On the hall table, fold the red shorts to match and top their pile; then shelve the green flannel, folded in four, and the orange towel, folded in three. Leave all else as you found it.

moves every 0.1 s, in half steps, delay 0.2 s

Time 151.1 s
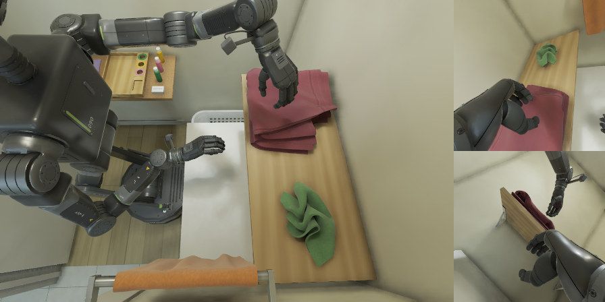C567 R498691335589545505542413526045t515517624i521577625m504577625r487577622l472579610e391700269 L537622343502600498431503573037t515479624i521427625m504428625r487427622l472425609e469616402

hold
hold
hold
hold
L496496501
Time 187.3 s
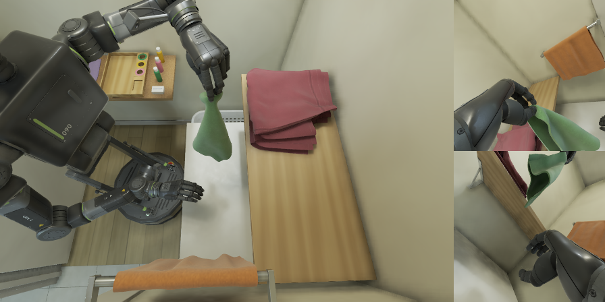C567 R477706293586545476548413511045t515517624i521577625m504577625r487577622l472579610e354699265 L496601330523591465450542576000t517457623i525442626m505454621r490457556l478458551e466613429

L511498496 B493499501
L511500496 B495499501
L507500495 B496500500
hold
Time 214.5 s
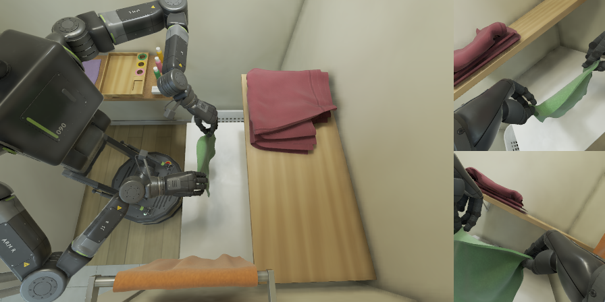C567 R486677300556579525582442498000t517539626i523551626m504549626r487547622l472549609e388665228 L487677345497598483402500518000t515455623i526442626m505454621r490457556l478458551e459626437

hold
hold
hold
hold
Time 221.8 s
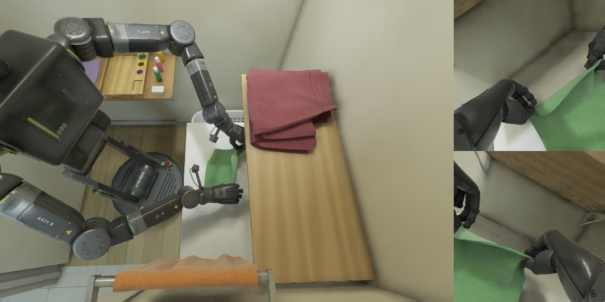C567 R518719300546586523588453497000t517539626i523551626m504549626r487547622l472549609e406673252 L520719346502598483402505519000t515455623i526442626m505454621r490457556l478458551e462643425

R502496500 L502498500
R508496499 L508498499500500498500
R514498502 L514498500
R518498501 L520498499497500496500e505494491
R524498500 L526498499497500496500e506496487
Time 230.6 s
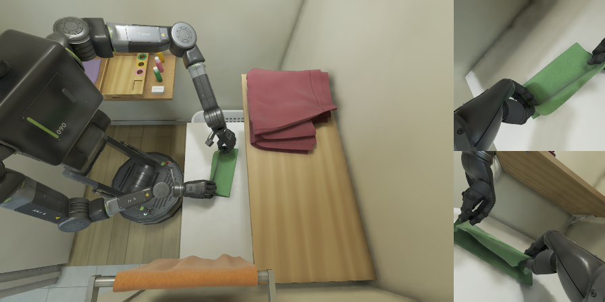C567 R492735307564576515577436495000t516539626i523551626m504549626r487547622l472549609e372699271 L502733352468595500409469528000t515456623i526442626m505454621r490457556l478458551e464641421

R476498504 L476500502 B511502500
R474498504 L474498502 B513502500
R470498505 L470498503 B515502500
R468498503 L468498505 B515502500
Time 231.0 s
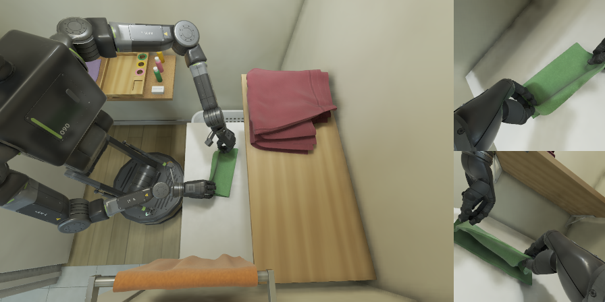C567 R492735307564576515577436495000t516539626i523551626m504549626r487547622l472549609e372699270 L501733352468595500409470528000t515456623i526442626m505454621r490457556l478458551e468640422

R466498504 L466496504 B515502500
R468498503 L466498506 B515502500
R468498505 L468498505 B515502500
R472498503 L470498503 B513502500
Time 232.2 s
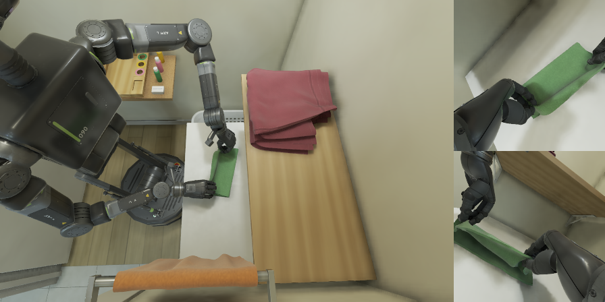C567 R492735307564576515577436495000t516539626i523551626m504549626r487547622l472549609e373700267 L501733352468595500409469528000t515456623i526442626m505454621r490457556l478458551e477641426

R500498498
hold
hold
hold
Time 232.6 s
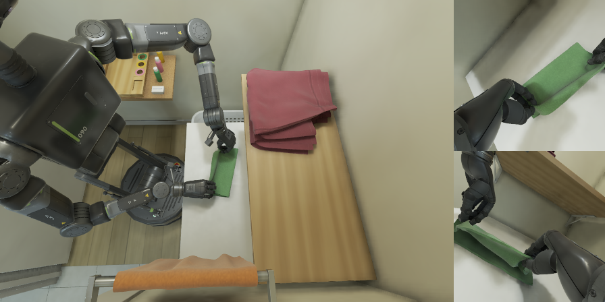C567 R492735307564576515577436495000t516539626i523551626m504549626r487547622l472549609e373700267 L501733352468595500409469528000t515456623i526442626m505454621r490457556l478458551e477641426

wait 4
R504492497 L502494498500500498500
R508484497500500502500 L508488497497500496500
R515472495 L513480496497498492500
R521468492501498504500 L517476495496498490500
R527462491501498504500 L521472494494498489500
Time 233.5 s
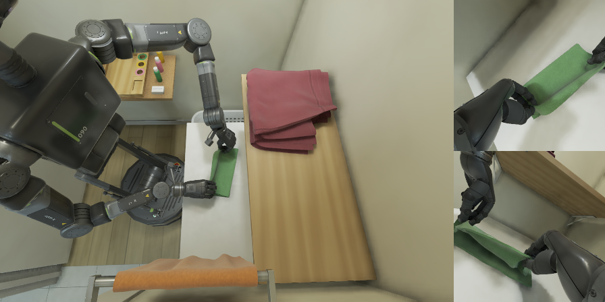C567 R493733307563576515577437495000t516539626i523551626m504549626r487547622l472549609e374700266 L502732352469595499409471528000t515456623i526442626m505454621r490457556l478458551e477641426

R533458490501498506500 L527470493494498487500
R535460490501498506500 L531472491491498485500
R537466492501498506500 L531476491491498485500
R539476491503498506500 L531482493493498485500
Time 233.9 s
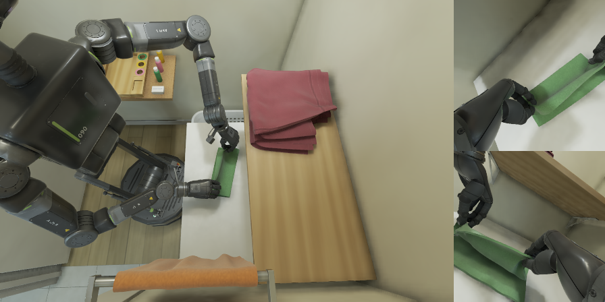C567 R498726305561578516579439495000t516539626i523551626m504549626r487547622l472549609e382697259 L507727351476597495406479527000t515455623i526442626m505454621r490457556l478458551e476640428

R541482491503500506500 L533486492493498485500
R543490491501500506500 L535494494493498485500
R545494490501498506500e551478491 L537498494493498483500
R549496489501498504500e554476493 L539498493493498481500
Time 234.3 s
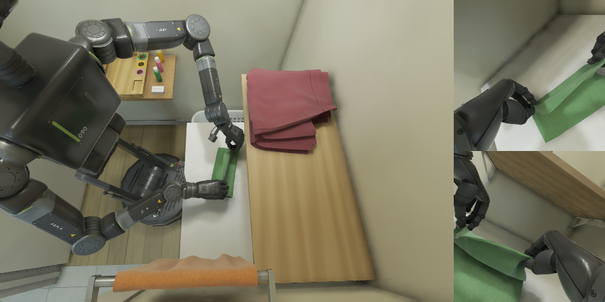C567 R507721304557580517582443494000t516539626i523551626m504549626r487547622l472549609e394692254 L515723348488599489404491527000t515455623i526442626m505454621r490457556l478458551e476640429

R549496489501500504500 L539498493493500483500
R549496491501500506500 L539496493493500483500e501510494
R549496491503500506500 L539496493493498483500e501512492
R547496492501500506500 L537498494493498483500e499516492
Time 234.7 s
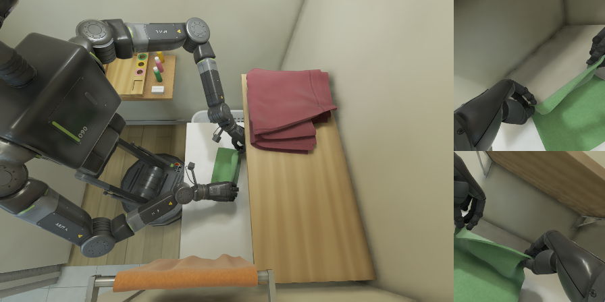C567 R517721302554582518584446495000t516539626i523551626m504549626r487547622l472549609e405688253 L524724347499599484404503526000t515455623i526442626m505454621r490457556l478458551e475643428

R545496492501498506500 L537498494493500483500i495516494
R543500492501498508500 L536502496495500485500
R541506491501500508500 L534506494496500489500
R537514494500500510500 L532512495497500492500t503481491
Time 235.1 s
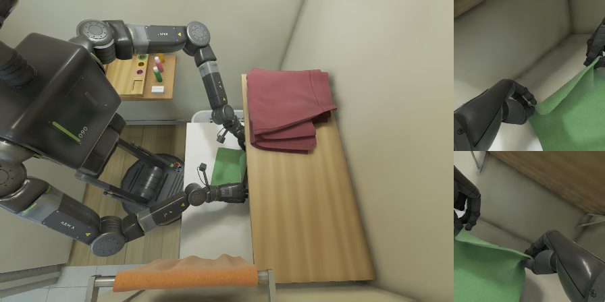C567 R526721301551584519586449495000t516539626i523551626m504549626r487547622l472549609e412684254 L532724346509598480404514525000t515455622i525442626m505454621r490457556l478458551e475645427

R535524494500500510500 L531520493499500494500
R535532494502500510500 L532528495499498494500
R532538495502500510500 L529534493499498492500
R527536493499500508500 L524534496
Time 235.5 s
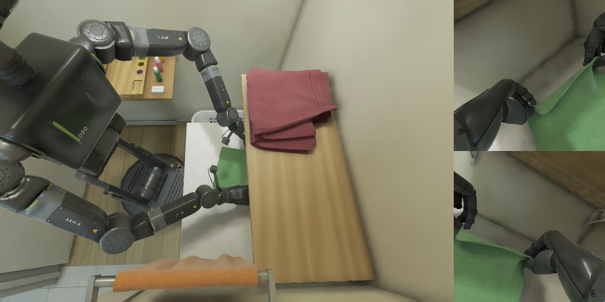C567 R535726299544588520590456495000t516539626i523551626m504549626r487547622l472549609e424677258 L540727345515596478405521525000t515455622i525442626m505454621r490457556l478458551e475651422

R521532494499500506500 L517530495499500494500
R515526495501500504500 L514522498
R510518496501500504500 L508516499499500496500
L504506497
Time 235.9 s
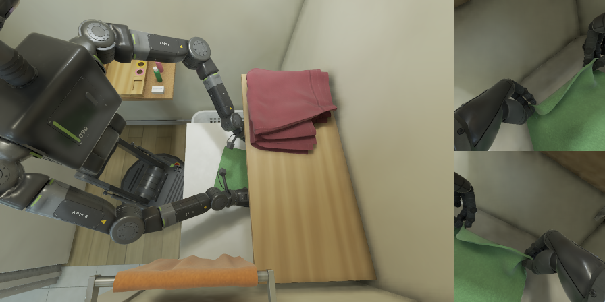C567 R540733298539590520592461495000t516539626i523551626m504549626r487547622l472549609e429674264 L545733344519596477406524524000t515455622i525442626m505454621r490457556l478458551e475655418

R498500498
hold
R498498498
hold
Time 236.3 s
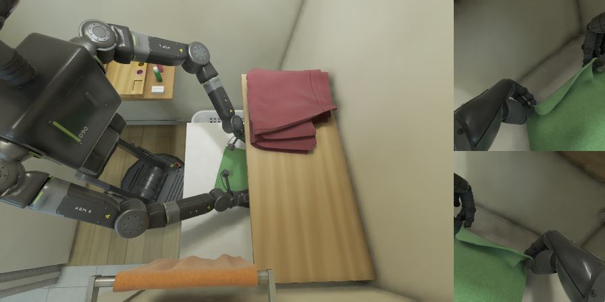C567 R542735298538590520593462495000t516539626i523551626m504549626r487547622l472549609e432672267 L546736344520595477406526524000t515455622i525442626m505454621r490457556l478458551e474658417

hold
hold
R494492501500502498500 L498492500e504492501
R490484502499502496500 L496486501500502498500e505488505
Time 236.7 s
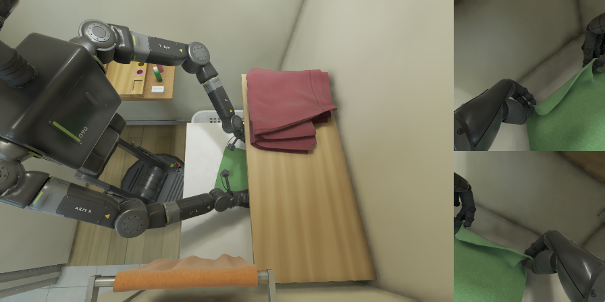C567 R542735298538590520593462495000t516539626i523551626m504549626r487547622l472549609e432672267 L546736344520595477406526524000t515455622i525442626m505454621r490457556l478458551e474658417

R484478501499502494500 L492480499
R480472501501502492500 L488476500500504498500
R472470505500504490500 L484474499
R468470503500506488500 L480474503500504498500
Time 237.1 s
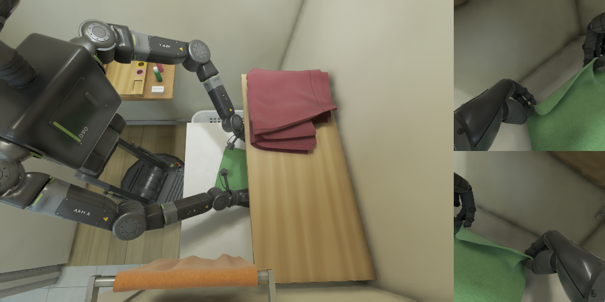C567 R541733298540590519592460494000t516539626i523551626m504549626r487547622l472549609e429675265 L546734344521595477407527525000t515455622i525442626m505454621r490457556l478458551e474656418

R465474506500504486500e456534489 L478478504500504500500
R463480506500502486500 L476482504502504502500
R459484509498502486500 L474486502503504504500
R457488508498502488500 L470488503503504506500
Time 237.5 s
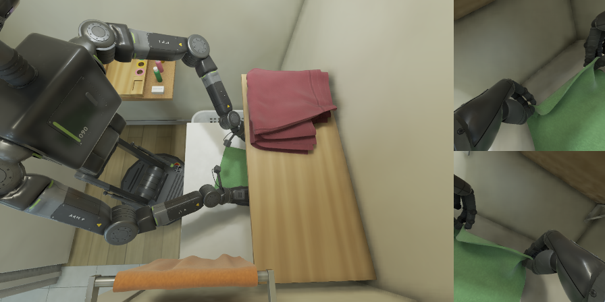C567 R535727299548586518588453491000t516539626i523551626m504549626r487547622l472549609e420682262 L543730344521595476408527527000t515455622i524441626m505454621r490457556l478458551e474654422

R453490510500502488500 L471488507503502508500
R453492510500502488500 L469490507503502508500
R453498510500502488500 L469496507505502507500
R455500510498502488500 L468498505506502509500
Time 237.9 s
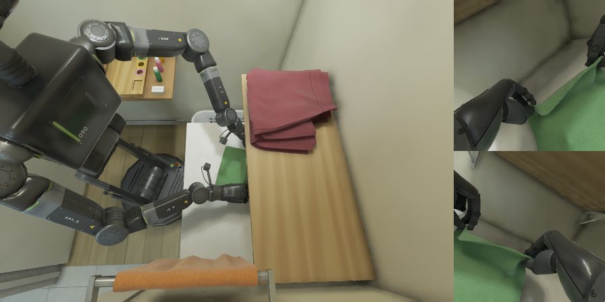C567 R527725301555582516583446491000t516539626i523551626m504549626r487547622l472549609e410689262 L537727345517596477408524530000t515455622i524442626m505454621r490457556l478458551e474650426

R455506510498502488500 L468500503506502511500
R457508509498502490500 L468502505508502513500
R455514510498502490500e447524532 L466506506509502515500e510478498
R457516511498502490500e448522537 L468506505509502515500e511478496
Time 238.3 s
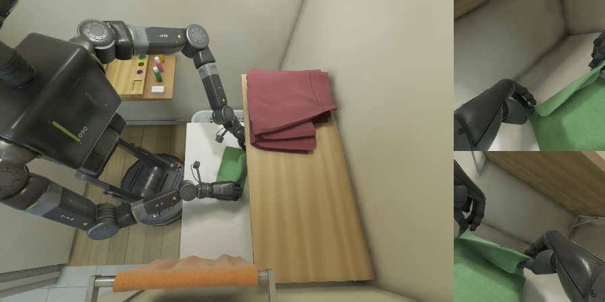C567 R518725304563577514578438490000t516539626i523551626m504549626r487547622l472549609e395696268 L530728347510598481407515532000t515455622i524442626m505454621r490457556l478458551e474647428

R457520509496502490500e452518537 L468508505509502515500e509482494
R459520509497504492500e456514530 L470508505511502516500
R461520509499504492500e463510519 L472510503511502516500
R465522508499504494500e471506509 L472514505511502518500
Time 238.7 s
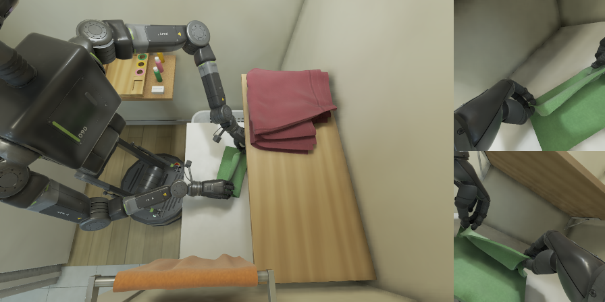C567 R511728306567574512575434490000t516539626i523551626m504549626r487547622l472549609e388700273 L525729349501599486406505534000t515455623i524442626m505454621r490457556l478458551e475644427

R468524505497502494500e477504506 L476516504509502517500
R474522504497502494500 L480514503509502515500
R480518503 L484512501508502511500
R486512502500502498500 L490506502506500509500
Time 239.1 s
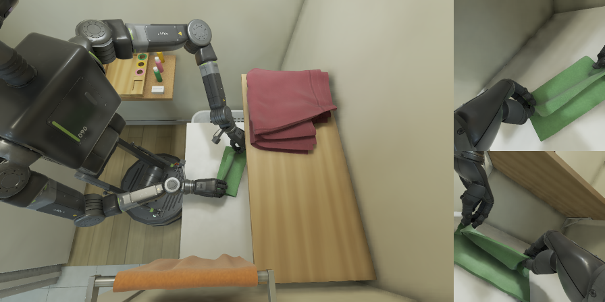C567 R504733307570571509571431489000t516539626i523551626m504549626r487547622l472549609e381701276 L519732350489599493407492535000t515455623i524442626m505454621r490457556l478458551e477641425

R490506502 L494504499503500506500
hold
hold
R500496498
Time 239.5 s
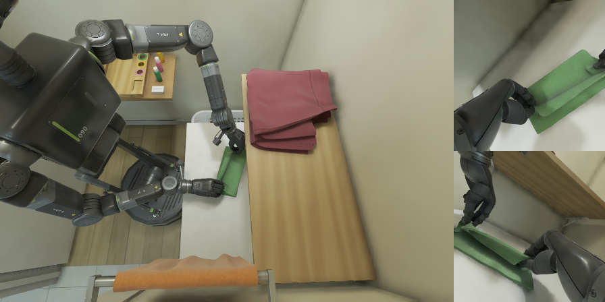C567 R501736308571570508570429489000t516539626i523551626m504549626r487547622l472549609e380701276 L517735351482598497407484535000t515455623i524442626m505454621r490457556l478458551e478641423

hold
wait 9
R502492498 L500494498500500498500
R506484497500498500500e506498489 L502490498499500496500
R511476496502498502500e513496480 L504488497497498492500
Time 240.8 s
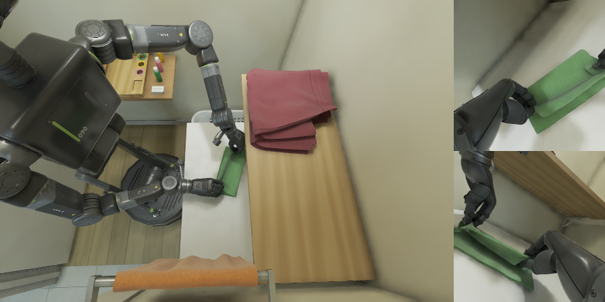C567 R501736308571570508570430489000t516539626i523551626m504549626r487547622l472549609e380701276 L517735351482598497408484535000t515455623i524442626m505454621r490457556l478458551e478641423

R515472493503498506500e517494479 L506484497494498491500
R521466492503498508500 L510482496494498489500
R525460492501496508500 L513478496492498489500
R529462491501496508500 L515480495492498487500
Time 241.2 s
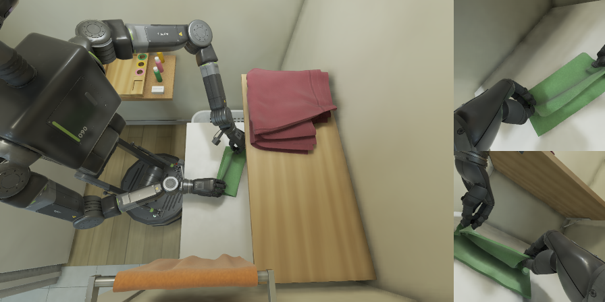C567 R503732308570571509571431489000t516539626i523551626m504549626r487547622l472549609e382701273 L518733350487599495407489534000t515455623i524442626m505454621r490457556l478458551e478641425

R531464489501496508500 L517480493492498487500
R534466488504498510500 L519480493492498487500
R536468488504498510500 L519480495491498485500
R541470489504496511500 L523480494491500485500
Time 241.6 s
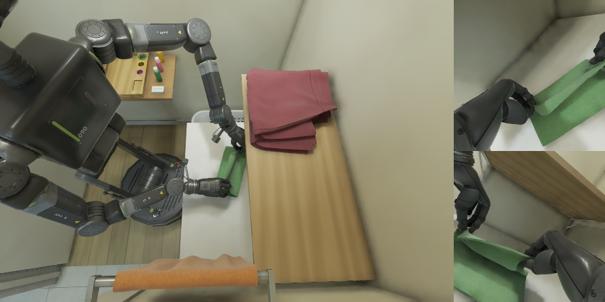C567 R509725306566574512575435490000t516539626i523551626m504549626r487547622l472549609e389698267 L521729349495599489406499534000t515455623i524442626m505454621r490457556l478458551e476642427

R541472489502496514500 L523482494491500485500
R540478487502496512500 L525486494491498485500
R540486485502498512500 L525490494493498485500
R538498487502498510500 L523496494494498489500
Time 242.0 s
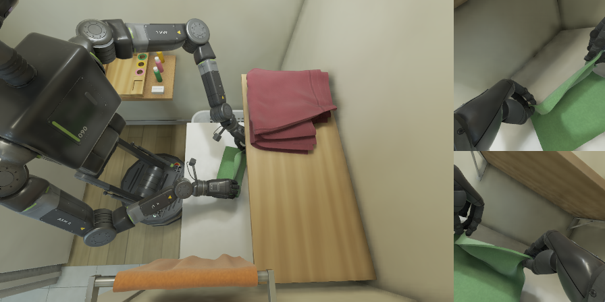C567 R518719304558580515581442490000t516539626i523551626m504549626r487547622l472549609e403691258 L527725348506598482406511533000t515455623i524442626m505454621r490457556l478458551e474644429

R539504489501498508500 L523498492494498489500e501512492
R537514490501498508500 L523504492494498489500
R537520490501498508500 L523506492496500490500
R531524491 L521506494497500492500
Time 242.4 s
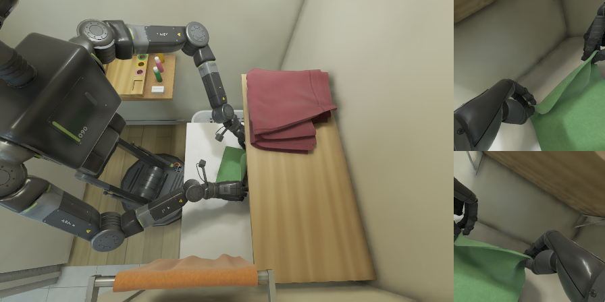C567 R525719302553583517585447491000t516539626i523551626m504549626r487547622l472549609e410687257 L532725347513597479407519531000t515455623i524442626m505454621r490457556l478458551e474647428

R527526491501500504500 L517506495497500492500
R517522493501500504500 L511508496497498492500
R513514496 L508506497
R505508495500500502500
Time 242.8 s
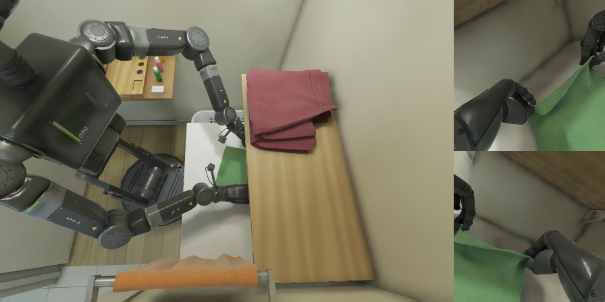C567 R533725300549585518587452491000t516539626i523551626m504549626r487547622l472549609e418683261 L538727345519595476408526530000t515455622i524441626m505454621r490457556l478458551e473651426

L500496498500500498500
hold
hold
hold
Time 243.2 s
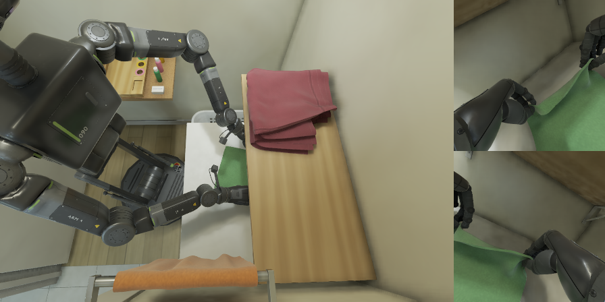C567 R534727299548586518588453491000t516539626i523551626m504549626r487547622l472549609e419682261 L539728345521595475408528529000t515455622i524441626m505454621r490457556l478458551e473652426

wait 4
Re505494495
R498498500e510486488
Re517478481
Re519474479
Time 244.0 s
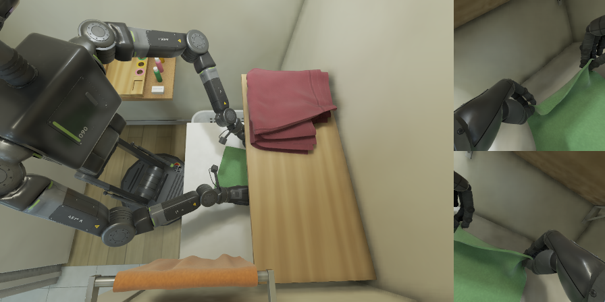C567 R534727300548586518588453491000t516539626i523551626m504549626r487547622l472549609e420681260 L539728345521595475408528529000t515455622i524441626m505454621r490457556l478458551e473652426

Re520470476
Re523468478
R496498499e517474483
R492500499500500498500e503494491 L494500499500500502500
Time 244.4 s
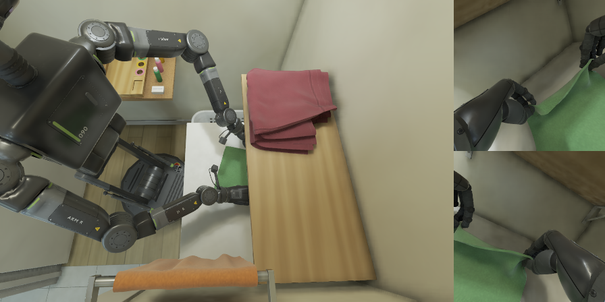C567 R534727300548586518588453491000t516539626i523551626m504549626r487547622l472549609e422678257 L539728345521595475408528529000t515455622i524441626m505454621r490457556l478458551e473652426

R484504503499500494500e488512500 L490502502503500504500
R479508506501500492500 L486504502503502506500
R475508506500500488500 L482504503503502506500
R469514507500502486500 L476506504503502508500
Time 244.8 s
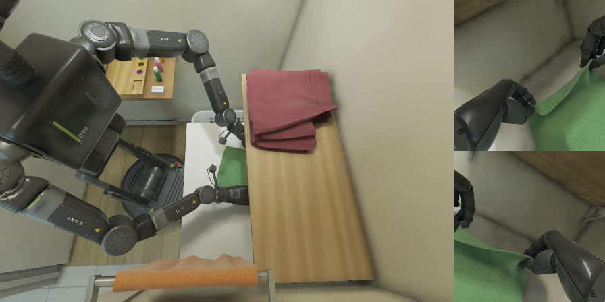C567 R533728300550585517586451491000t516539626i523551626m504549626r487547622l472549609e423676255 L538728345519595476408526529000t515455622i524441626m505454621r490457556l478458551e473652426

R463514508497502484500 L474506504506500509500
R461514509497502482500 L472504505506500509500
R461512509499502482500 L472506505506502511500
R463512508499502484500 L472506505508502513500
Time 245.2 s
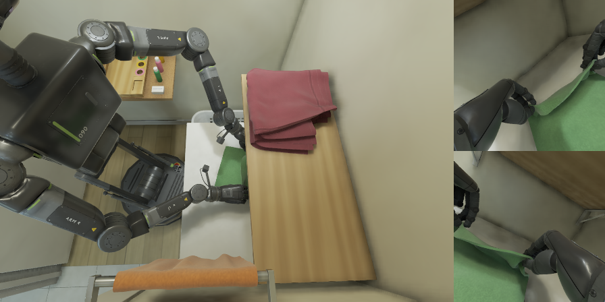C567 R527731302558580516581442491000t516539626i523551626m504549626r487547622l472549609e415683257 L533730346514597479407520531000t515455623i524441626m505454621r490457556l478458551e473650426

R463512508497502484500e464524514 L474504504509502515500
R463512506497504484500 L472504505511502516500
R463512506498504486500 L472502505511502516500
R461510509496504487500 L470502505511502518500e516470489
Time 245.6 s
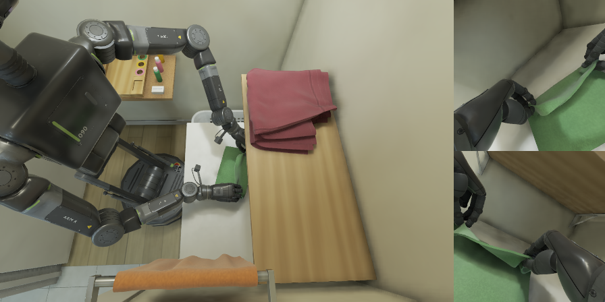C567 R519734304568572513573433491000t516539626i523551626m504549626r487547622l472549609e404691261 L527732348503599485406508533000t515455623i524442626m505454621r490457556l478458551e475646426

R463508508496504489500 L472504505509502519500
R463510508496506490500 L474504504511502516500
R465510508496506490500 L474506504511502516500
R467510508495504493500 L476504504509502515500
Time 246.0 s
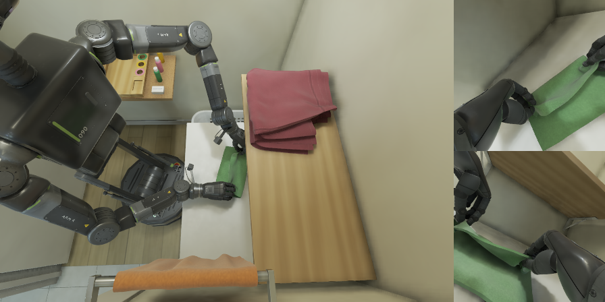C567 R512736305574567509567427490000t516539626i523551626m504549626r487547622l472549609e399694262 L521733350491599492406494534000t515455623i524442626m505454621r490457556l478458551e478642424

R472508505495504495500 L480504503508502513500
R480504503497504496500 L486502502506502509500
R486502502 L490502502505500505500
L494500501503500504500
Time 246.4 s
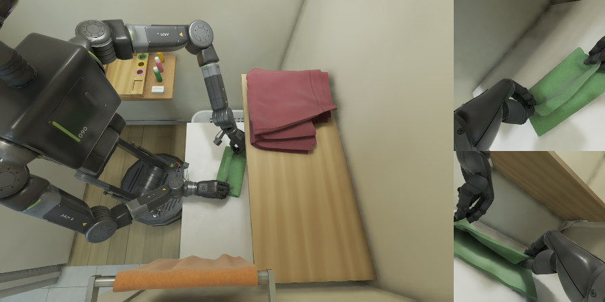C567 R507738306577564505564424491000t516539626i523551626m504549626r487547622l472549609e395696264 L517734351482598497408484535000t515455623i524442626m505454621r490457556l478458551e479639422

L496498499
R498498498500500498500
hold
hold
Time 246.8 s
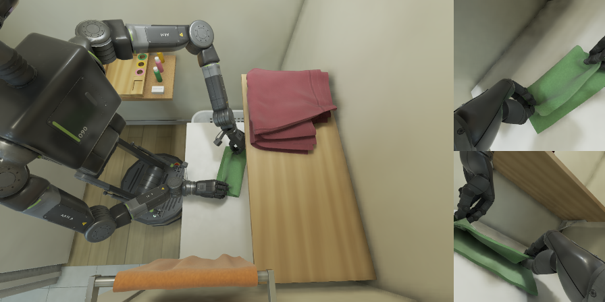C567 R506738306577564504564424490000t516539626i523551626m504549626r487547622l472549609e395696264 L517735351480598498408482535000t515455623i524442626m505454621r490457556l478458551e479639422

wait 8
L498498500502500500500
R498498500500502500500 L498498500506502501500
L498498498509504505500
R496498501498502500500 L497496496513504506500
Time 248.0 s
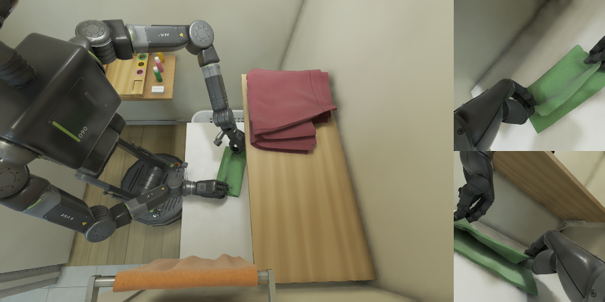C567 R506738307577563504563423490000t516539626i523551626m504549626r487547622l472549609e395696264 L517735351480598500408481535000t515455623i524442626m505454621r490457556l478458551e479639421

R494500499498502500500 L497496496516504507500
R490500500498504500500 L495498497518506509500e516486463
R488500500 L495498497520508509500
R486500500500504500500 L495496495520508509500
